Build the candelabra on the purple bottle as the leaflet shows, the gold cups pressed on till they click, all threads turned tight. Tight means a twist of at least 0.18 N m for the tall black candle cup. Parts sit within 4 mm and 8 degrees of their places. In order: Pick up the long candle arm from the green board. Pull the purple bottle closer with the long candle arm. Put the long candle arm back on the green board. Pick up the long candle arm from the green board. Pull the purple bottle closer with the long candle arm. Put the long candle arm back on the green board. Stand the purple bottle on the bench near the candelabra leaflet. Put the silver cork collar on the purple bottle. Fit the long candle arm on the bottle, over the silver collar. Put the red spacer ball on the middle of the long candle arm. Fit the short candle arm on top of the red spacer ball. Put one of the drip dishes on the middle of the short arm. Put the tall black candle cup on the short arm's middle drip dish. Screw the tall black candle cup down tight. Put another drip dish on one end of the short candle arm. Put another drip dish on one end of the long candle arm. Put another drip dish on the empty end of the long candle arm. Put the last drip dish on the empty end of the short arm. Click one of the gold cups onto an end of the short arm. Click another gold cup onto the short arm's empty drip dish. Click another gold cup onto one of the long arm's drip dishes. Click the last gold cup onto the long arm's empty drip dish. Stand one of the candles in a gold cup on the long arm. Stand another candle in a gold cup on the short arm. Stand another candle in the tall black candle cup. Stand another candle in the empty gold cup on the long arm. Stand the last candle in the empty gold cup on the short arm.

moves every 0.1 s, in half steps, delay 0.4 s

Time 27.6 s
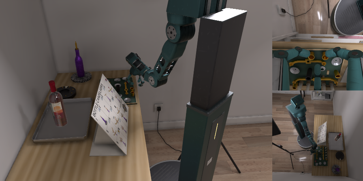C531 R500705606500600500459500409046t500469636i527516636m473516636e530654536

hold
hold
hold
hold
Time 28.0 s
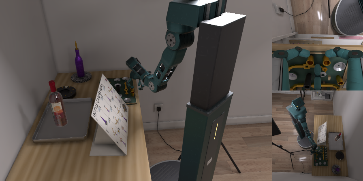C531 R500711606500600500459500409046t500469636i527516636m473516636e530662536

R501518499
R501534499
R501544499
R503544500
R501538499
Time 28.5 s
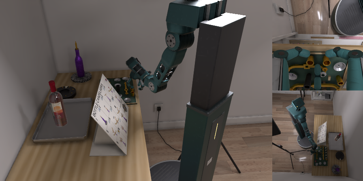C531 R500711606500600500459500409046t500469636i527516636m473516636e530663536

R503528500
R513514496
R530504491
R543500487
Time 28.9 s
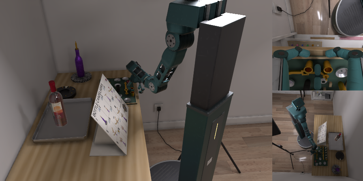C531 R500719606500600500459500409046t500469636i527516636m473516636e531664535

R553502483
R560506479m507496498
R560504479m511493497
R540482484497500497500m513492496
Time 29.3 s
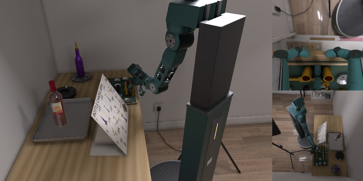C531 R503723605500600500459500409048t500469636i527516636m471517637e533665534

R519456494m513492496
R500446500
R497454500m500500501
R497474500m496502502
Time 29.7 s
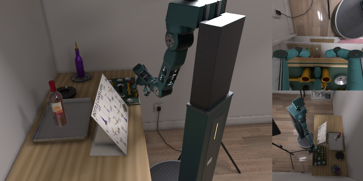C531 R512722602499600501458500409052t500469636i527516636m465520638e538667529

hold
hold
hold
hold
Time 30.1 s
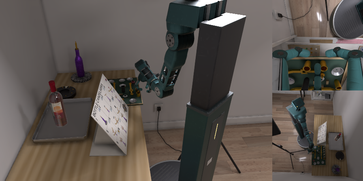C531 R514713601500600500458500409043t500469636i527516636m477513635e539667528

hold
hold
R494484500
R486466500
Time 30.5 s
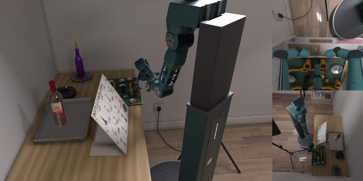C531 R514712601500600500458500409046t500469636i527516636m473515636e538667529

R482456501
R482460501
R489476500
hold
